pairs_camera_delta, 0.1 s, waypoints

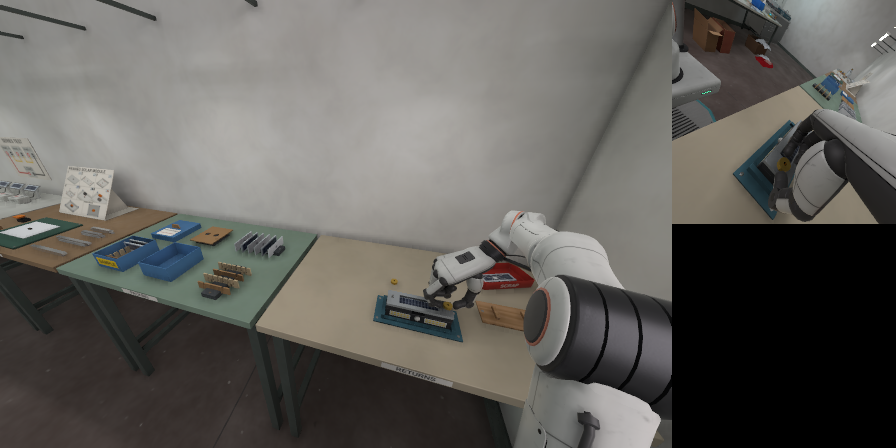R 323 245 657, -5 89 44, -100 -5 0, 15, tips 24 40 155, 24 93 156, 9 61 105, -14 57 94, -31 55 85. Base. Camera 576, 0 -89 -45

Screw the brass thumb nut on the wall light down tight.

position x=+0 y=-1 z=-1 rotation rx=+0.2 ry=+0.7 rz=+0.5 grip=-2 thumb thumb_x=+0 thumb_y=+3 thumb_z=+0 index index_x=+1 index_y=-1 index_z=+1 middle middle_x=+0 middle_y=+0 middle_z=+0 ring ring_x=+0 ring_y=+0 ring_z=+0 little little_x=+1 little_y=+0 little_z=+0 | base forward=+0 left=+0 turn_left=+0.0
